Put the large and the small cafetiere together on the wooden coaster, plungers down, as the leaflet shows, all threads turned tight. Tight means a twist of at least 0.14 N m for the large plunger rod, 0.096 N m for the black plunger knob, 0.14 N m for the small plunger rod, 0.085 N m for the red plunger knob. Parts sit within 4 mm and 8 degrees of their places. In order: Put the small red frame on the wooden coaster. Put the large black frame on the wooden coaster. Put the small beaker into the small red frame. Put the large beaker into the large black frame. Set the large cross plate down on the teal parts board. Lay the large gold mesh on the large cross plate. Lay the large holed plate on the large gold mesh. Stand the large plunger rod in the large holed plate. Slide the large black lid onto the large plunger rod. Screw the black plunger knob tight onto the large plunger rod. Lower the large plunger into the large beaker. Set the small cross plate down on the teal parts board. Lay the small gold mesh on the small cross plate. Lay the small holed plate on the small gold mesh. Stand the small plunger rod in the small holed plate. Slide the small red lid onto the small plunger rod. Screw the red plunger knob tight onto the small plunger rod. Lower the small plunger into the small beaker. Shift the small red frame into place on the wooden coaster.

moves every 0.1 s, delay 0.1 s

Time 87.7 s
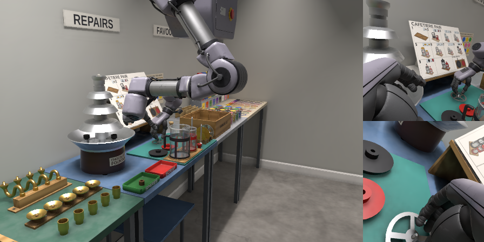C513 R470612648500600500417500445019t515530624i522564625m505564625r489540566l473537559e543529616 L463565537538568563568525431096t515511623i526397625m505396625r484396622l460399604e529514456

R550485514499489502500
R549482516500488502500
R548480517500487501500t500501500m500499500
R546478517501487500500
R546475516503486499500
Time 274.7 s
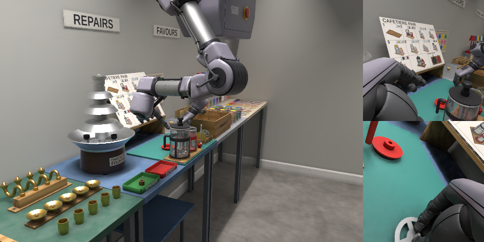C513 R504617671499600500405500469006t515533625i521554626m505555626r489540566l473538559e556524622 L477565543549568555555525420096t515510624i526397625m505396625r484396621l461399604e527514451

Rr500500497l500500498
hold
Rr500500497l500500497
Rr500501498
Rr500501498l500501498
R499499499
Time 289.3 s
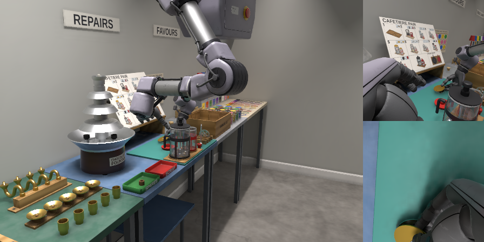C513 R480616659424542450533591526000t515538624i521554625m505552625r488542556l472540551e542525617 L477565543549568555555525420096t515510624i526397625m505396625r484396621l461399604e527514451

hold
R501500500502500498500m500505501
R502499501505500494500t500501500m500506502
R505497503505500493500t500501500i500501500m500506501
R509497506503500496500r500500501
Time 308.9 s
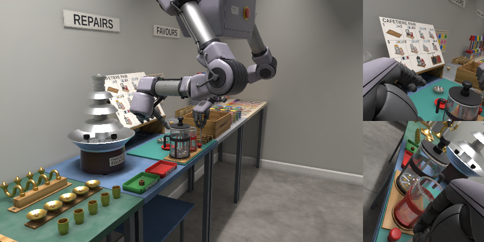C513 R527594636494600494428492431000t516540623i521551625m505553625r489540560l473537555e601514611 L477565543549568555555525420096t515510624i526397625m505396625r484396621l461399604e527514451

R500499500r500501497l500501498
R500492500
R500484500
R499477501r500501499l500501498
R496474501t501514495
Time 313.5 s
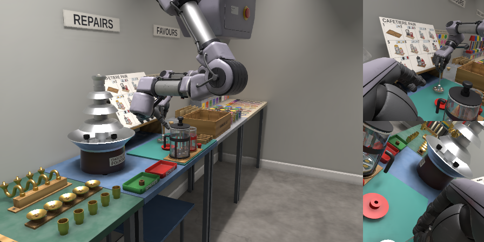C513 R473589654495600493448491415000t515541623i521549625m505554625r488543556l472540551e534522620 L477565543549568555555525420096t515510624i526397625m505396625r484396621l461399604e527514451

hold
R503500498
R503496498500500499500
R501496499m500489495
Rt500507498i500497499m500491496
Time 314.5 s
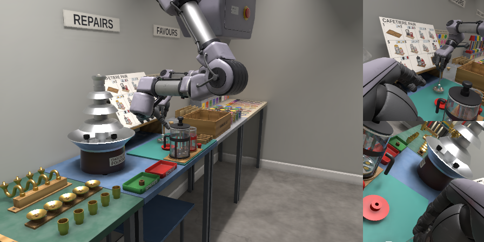C513 R474588654496600493448492415000t515540623i521549625m505554625r488543556l472540551e534522620 L477565543549568555555525420096t515510624i526397625m505396625r484396621l461399604e527514451

R500500501
R500500502
R500501503
R500501503
hold
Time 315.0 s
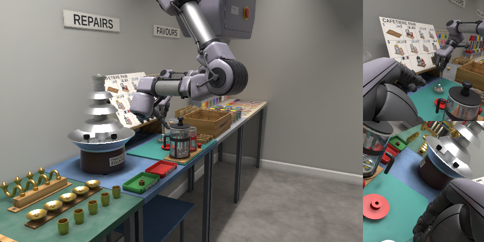C513 R474588655496600493448492415000t515540623i521549625m505554625r488543556l472540551e534522620 L477565543549568555555525420096t515510624i526397625m505396625r484396621l461399604e527514451

hold
hold
hold
R500502500
R500505500
R499506500
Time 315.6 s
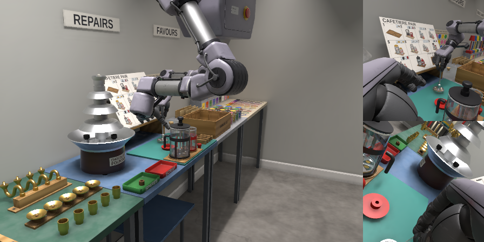C513 R474589655496600493448492415000t515540623i521549625m505554625r488543556l472540551e534522621 L477565543549568555555525420096t515510624i526397625m505396625r484396621l461399604e527514451

R500506500t500510496
Rt500512496i500497499m500491496
R502506498t501513495i500496498m500490495
Rt501514495i500495498
hold
R503505498
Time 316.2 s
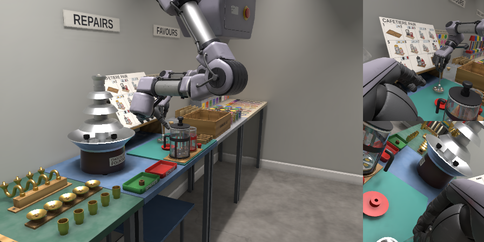C513 R473589655495600493448492415000t515541623i521549624m505553624r488543556l472540551e533521621 L477565543549568555555525420096t515510624i526397625m505396625r484396621l461399604e527514451

R503500498
R503496498
R501496498
Rt500508497i500498499m500491496
hold
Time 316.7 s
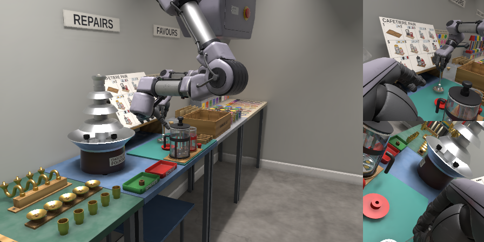C513 R474588655496600493448492415000t515541623i521549625m505554625r488543556l472540551e534522621 L477565543549568555555525420096t515510624i526397625m505396625r484396621l461399604e527514451

hold
Rt500509497
hold
hold
R501499501500500502500
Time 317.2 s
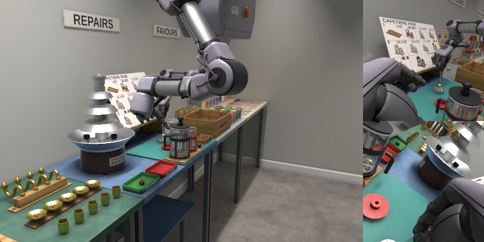C513 R474588655496600493448492415000t515540623i521549624m505553625r488543556l472540551e534522621 L477565543549568555555525420096t515510624i526397625m505396625r484396621l461399604e527514451

R502499501500500504500
R504499500500500504500
R503499500500500504500
Ri500499500
hold
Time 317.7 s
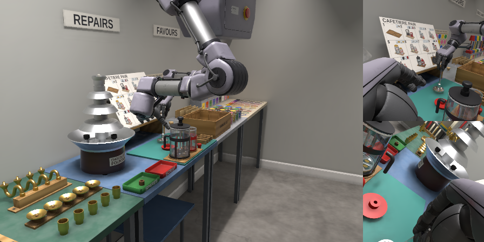C513 R475588655490599493449489415000t515540623i521549624m505553625r488543556l472540551e538523621 L477565543549568555555525420096t515510624i526397625m505396625r484396621l461399604e527514451

hold
hold
hold
hold
hold
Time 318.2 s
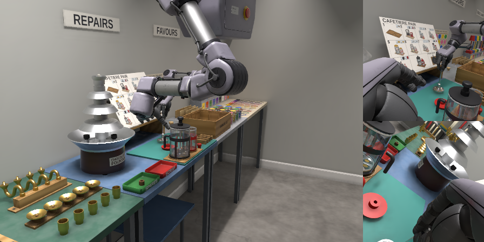C513 R475588655489599493449489415000t515540623i521550625m505554625r488543556l472540551e538523621 L477565543549568555555525420096t515510624i526397625m505396625r484396621l461399604e527514451

R500501500
hold
R500502500
R500502500
R500504499
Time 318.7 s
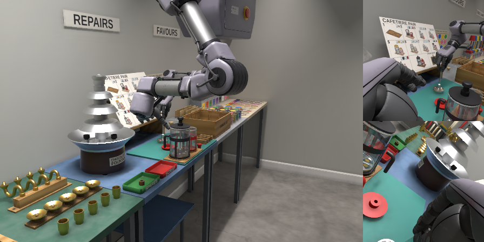C513 R475588655489599493449489415000t515540623i521550625m505554625r488543556l472540551e538523621 L477565543549568555555525420096t515510624i526397625m505396625r484396621l461399604e527514451

R500505499
R500505500
R500505501t500510496i500498499m500490494
Rt501512496i500497499
Rt501514495i500496499m500489494
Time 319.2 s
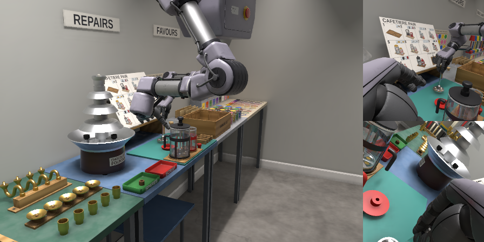C513 R475591655489599493449489415000t515540623i521549625m505553625r488543556l472540551e537522621 L477565543549568555555525420096t515510624i526397625m505396625r484396621l461399604e527514451

Rt501514494i500496498
Rm500489494
R500501499501502500500
R500501499501514500500
R500501498500528500500
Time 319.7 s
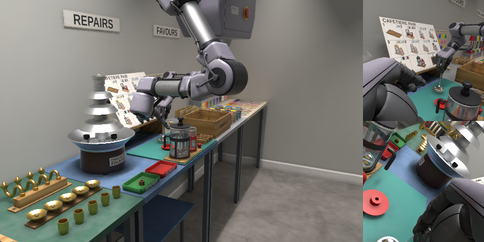C513 R474591655489599495446489417000t515541623i521549624m505553625r488543556l472540551e537523620 L477565543549568555555525420096t515510624i526397625m505396625r484396621l461399604e527514451

R501501498500534500500
R500501498500535501500
R499501498500536501500
R500501498500533501500
R500501498500521501500
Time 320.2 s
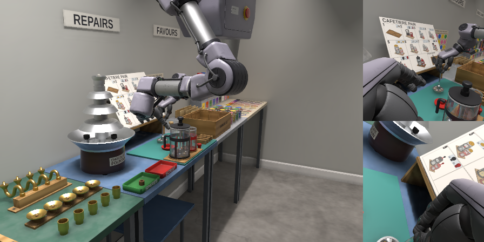C513 R474591654488599502407489464000t515541623i521549624m505553625r488543556l472540551e554530609 L477565543549568555555525420096t515510624i526397625m505396625r484396621l461399604e527514451

hold
R500501501500502500500
hold
hold
Rt500510497i500498500m500492496
Rt500503499i500499500m500497499
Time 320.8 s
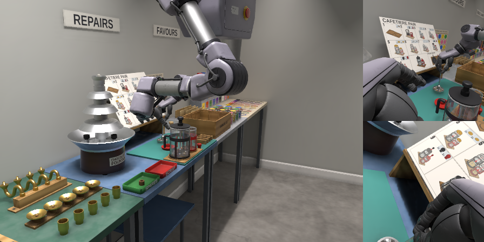C513 R474591654488599503404489476000t515541623i521549624m505553625r488543556l472540551e558531604 L477565543549568555555525420096t515510624i526397625m505396625r484396621l461399604e527514451

Rt500499500i500500499m500501500
Ri500501500
hold
Rt500499500i500502500m500501500
Rt500497500i500504500m500503500
Rt500492500i501513501m500508500r500499503l500499502
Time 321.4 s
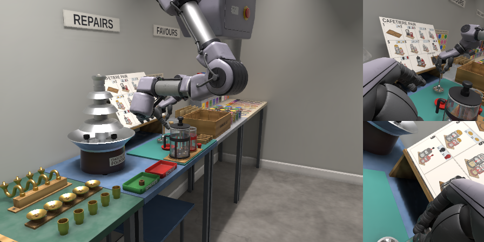C513 R475591654488599503404489476000t515538623i521551624m505556625r488543556l472540551e558531604 L477565543549568555555525420096t515510624i526397625m505396625r484396621l461399604e527514451

Rt500490501i502518500m500511500r500498506l501498505
Ri501512500m500508500r500497507l501498506
Rt500496501i500505500m500503500r500499506l500499505
Ri500500501r500500504l500500504
Rr500500503
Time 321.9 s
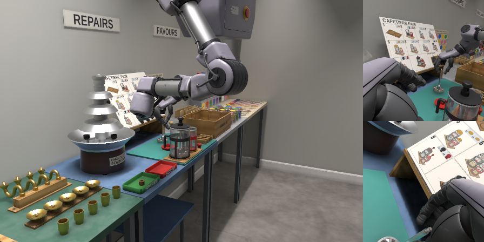C513 R475591654488599503404489476023t515528624i522566625m505566625r489540563l473538557e558531604 L477565543549568555555525420096t515510624i526397625m505396625r484396621l461399604e527514451

Ri500499500
R500498500l500500501
R500492500
R500484500
R500481500
R500482500
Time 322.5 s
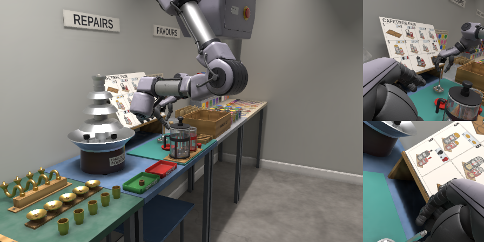C513 R474587654487599503404489476022t515528624i522565625m505565625r489540566l473538559e559531604 L477565543549568555555525420096t515510624i526397625m505396625r484396621l461399604e527514451

R500489500
hold
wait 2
Rt500499500i500502501m500499500
Rt500491502i501512503m500493496
Rt500476502i503526502m500482478
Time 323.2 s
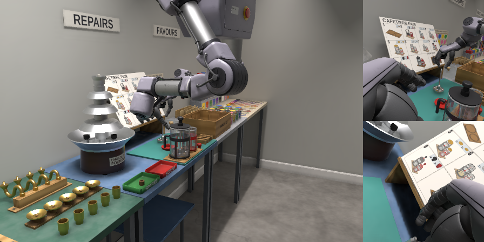C513 R474582654488599503404489476022t515528624i522566625m505565625r489540566l473538559e560531605 L477565543549568555555525420096t515510624i526397625m505396625r484396621l461399604e527514451

Rt500466499i503533499m500480462
Rt501468497i503527497m500486461
Rt500480497m500495474
Rm500499489
Rm500500494
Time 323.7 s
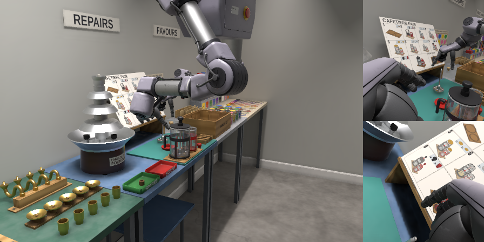C513 R474582654488599503404489476068t515490624i526603625m505543581r489540566l473538559e560531605 L477565543549568555555525420096t515510624i526397625m505396625r484396621l461399604e527514451

Rm500501496
hold
hold
hold
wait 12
R505503491499496499500t500502501i500498501
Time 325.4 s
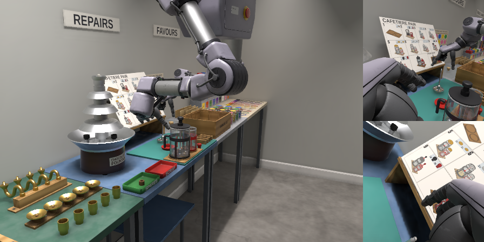C513 R474582654488599503404489476071t515488623i526604625m505544574r489540566l473538559e560531605 L477565543549568555555525420096t515510624i526397625m505396625r484396621l461399604e527514451

R510506483497493498500t500504501i500497501
R511507480496493497500t500507502i500496501
R508507481496493497500t500511503i499493502m500500498r500500499l500500499
R505507482496493498500t500503501i500499500m500499500r500500501l500499500
R503508483495494498500t500502499i500501499
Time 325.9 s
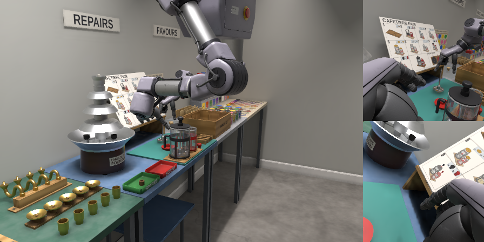C513 R478585645492600496407491466058t515496625i525596627m505544573r489540565l473538559e562531603 L477565543549568555555525420096t515510624i526397625m505396625r484396621l461399604e527514451

R499508485494494498500t500499499m500500501r500500501l500500501
R494508486494495499500t500500499i500501498
R491509487494495499500t500503499i500498498
R489509487494496498500t500502500i501504499l500500499
R486508488494496498500t500511501i500495501m500500498r500500498l500500498
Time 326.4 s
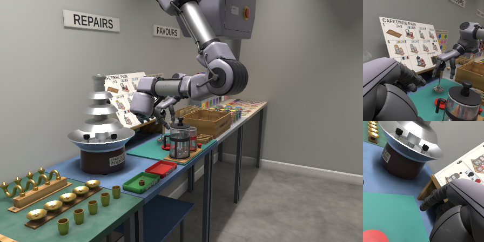C513 R476590637495599485410489457055t515498624i525594626m505544574r489540566l473538560e556532601 L477565543549568555555525420096t515510624i526397625m505396625r484396621l461399604e527514451

R484508488493496498500t500501500i500499499m500499500r500500499l500500499
R484508489493497499500t500503500i500493499m500500501l500500501
R486508489494497498500t500501499i500495498m500500501r500500501l500500501
R489508489496497497500t500503500i500497500
R491508490497497498500t500504500i500495500
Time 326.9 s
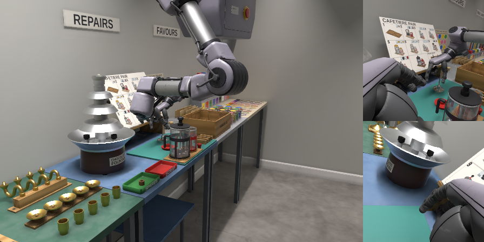C513 R468595630500596473413487453047t515504625i524589625m505543574r489540566l473538560e544531602 L477565543549568555555525420096t515510624i526397625m505396625r484396621l461399604e527514451

R496509492497497497500t500504500i500494500
R501510494498497496500i500495500
R506511495499497496500t500503500i500495500
R512512497500497496500t500504500i500495500
R518512499502498496500t500503500i500495500
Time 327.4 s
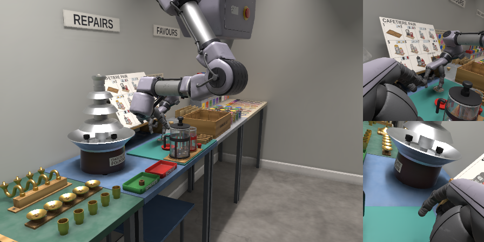C513 R469600626507595469415490448039t515508625i524582626m505543574r489540566l473538560e537530602 L477565543549568555555525420096t515510624i526397625m505396625r484396621l461399604e527514451

R522513501503498495500t500504500i500495500
R525514502503498495500t500506500i500495500
R525513503503498495500t500503500
R517508502t500503500
Rt500503500
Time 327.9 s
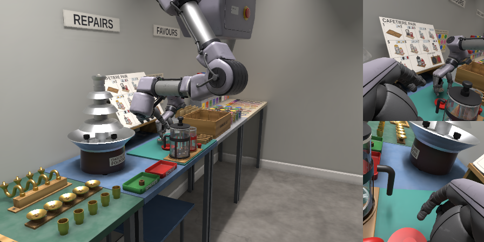C513 R481607627517595474416500445029t515515625i523575626m505543574r489540566l473538560e542531601 L477565543549568555555525420096t515510624i526397625m505396625r484396621l461399604e527514451

Rt500501500i500497500
Rt500507499i499492499m500500498r500500499l500500499
Rt499502500i500501500m500500499r500501500l500501500
Ri500503500m500500501r500501500l500500501
R500505500t500499500m500500501r500500501l500500501
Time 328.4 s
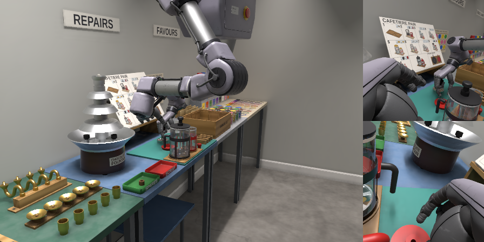C513 R482607627517595474416500445023t515519624i523571625m505544573r489540566l473538559e542531601 L477565543549568555555525420096t515510624i526397625m505396625r484396621l461399604e527514451

R500514500
R499520499
R499521499
R500517499
hold
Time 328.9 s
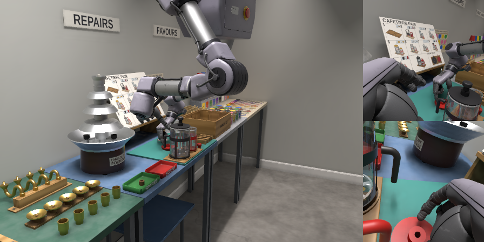C513 R482616626517595474416500445025t515519624i523574625m505544574r489540567l473538560e538530603 L477565543549568555555525420096t515510624i526397625m505396625r484396621l461399604e527514451

R500502500
Rt499503500i500497500
Rt499505500i500496500
Ri500496500
Ri500496500
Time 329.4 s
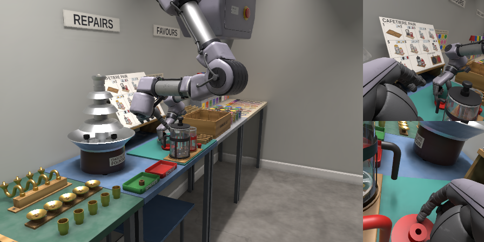C513 R482616627517595475416501445022t516520624i523571625m505544574r489540567l473538560e537529604 L477565543549568555555525420096t515510624i526397625m505396625r484396621l461399604e527514451

Ri500496500
Rt499504500i500496500
Ri500496500
R500501498499499500500t499504500i500495500
Rt498505500i500501500
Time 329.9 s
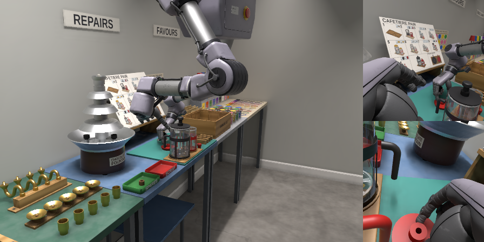C513 R482616627517595475417501445018t516522624i522567626m505544574r489540567l473538560e537530603 L477565543549568555555525420096t515510624i526397625m505396625r484396621l461399604e527514451

Rt499505500i500501500
Rt499505500
Rt499506500
Rt499506500
Rt499505500
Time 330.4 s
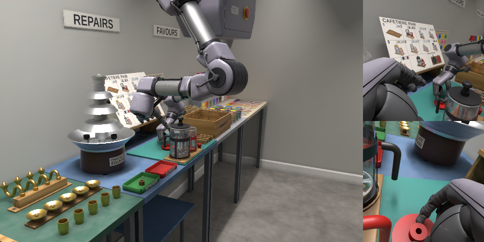C513 R481616627518595474417501444012t516528625i522568626m505544574r489540567l473538560e536529604 L477565543549568555555525420096t515510624i526397625m505396625r484396621l461399604e527514451

R501502499t499505500
Rt499506500
hold
Rt499507499
Rt499503499i500494499r500500499l500500499
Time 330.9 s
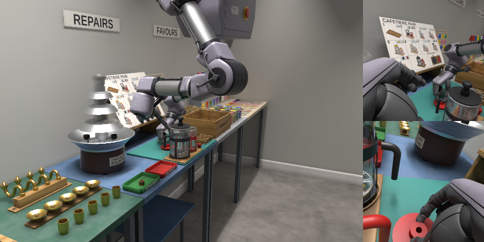C513 R481616627518595475417501444008t516533625i522569626m505544574r489540567l473538560e536529604 L477565543549568555555525420096t515510624i526397625m505396625r484396621l461399604e527514451

Rt499507497i499488497m500500498r500500497l500500498
Rt500512496i498482495m500500497l500500497
Rt501514496m500500497r500500497
Rt501514496m500500497r500500497l500500498
Rm500500497r500500497l500500498
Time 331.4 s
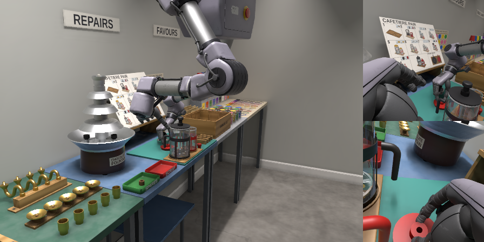C513 R481616627518595474417500444006t516534624i522567626m505544571r489540563l473538557e536529604 L477565543549568555555525420096t515510624i526397625m505396625r484396621l461399604e527514451

Ri499485495m500500497r500500497l500500498
Rm500500497r500500497l500500498
hold
R499499500500501500500m500500497r500501497l500501498
R496494501
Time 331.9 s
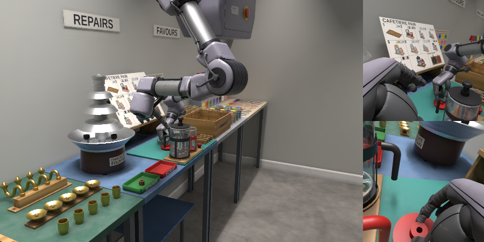C513 R481616627518595474417501445006t515534624i522567626m505544567r489540559l473538554e536529604 L477565543549568555555525420096t515510624i526397625m505396625r484396621l461399604e527514451

R494481505500502500500t503511496i499487496m500500497l500501498
R495465510500504500500t504507498i499492498r500501499l500501498
R498455513500505500500m500501498r500502499
R500451514500506500500t503509498i499491498l500501499
R499453514499506500500t502511497i499490497
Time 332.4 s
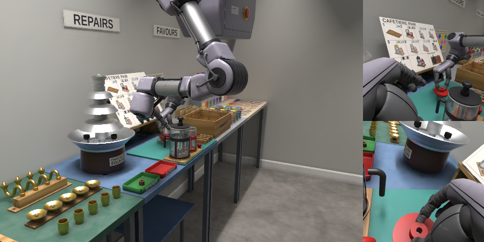C513 R479600631516595474413501450007t516533625i522567625m505544563r488542556l472539552e542531603 L477565543549568555555525420096t515510624i526397625m505396625r484396621l461399604e527514451

R499452514499506500500t502512496i499488496
R498456517499507500500t502514496i499487496
R498463521499509500500t503515495i499486496
R497472530500513500500
R497484539500517500500
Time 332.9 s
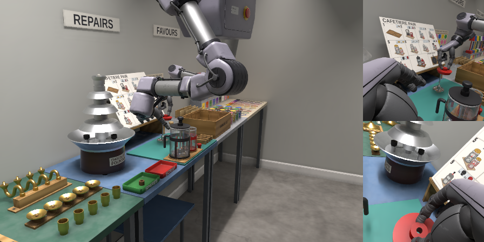C513 R478577641512595472407500463007t515533624i522566625m505545563r488543556l472540551e551530608 L477565543549568555555525420096t515510624i526397625m505396625r484396621l461399604e527514451

R496493544500520500500t503512496i499487496
R496498547500521500500t503511497i499489497
R495504548500521500500t503512496i499487496
R495511547500521500500t503514496i499486496
R497512537501517500500i499485495
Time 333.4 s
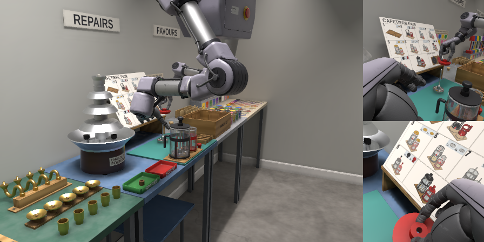C513 R476576665501595468400501500007t516533624i522567625m505545563r488543556l472540551e553524621 L477565543549568555555525420096t515510624i526397625m505396625r484396621l461399604e527514451

R499506517
R500503503501502500500
Rt503513496i499488497
Rt502509497i499492498
R500500500t502507498i499494499
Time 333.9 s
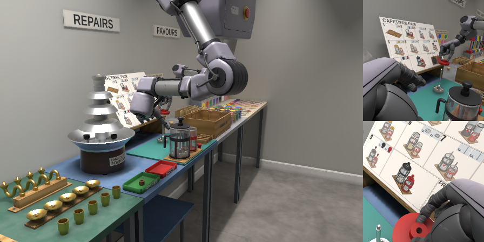C513 R476578672497595469401501511007t516533625i522566625m505545563r488543556l472540551e552522624 L477565543549568555555525420096t515510624i526397625m505396625r484396621l461399604e527514451

R500500498m500500501r500499501l500500501
R499500488498500500500m500500502
R499500477495500499500i499492498r500499502
R499501473494500499500
R499502474494500499500
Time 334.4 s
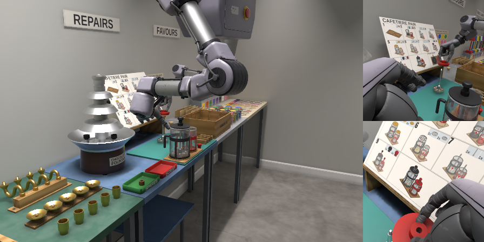C513 R475578665498594465401502511008t516533624i522567626m505545565r488542557l472540552e553524622 L477565543549568555555525420096t515510624i526397625m505396625r484396621l461399604e527514451

R499504479494500499500
R499506486494500500500
R500509494494500500500
R500511498494499500500
R499510499
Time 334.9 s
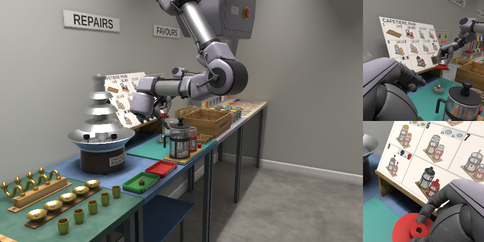C513 R475581657499589455401504511008t516533624i522567626m505545565r488542558l472540552e553526618 L477565543549568555555525420096t515510624i526397625m505396625r484396621l461399604e527514451

R499508500499500501500
R501506501
R501506503
R500505503
R500504501
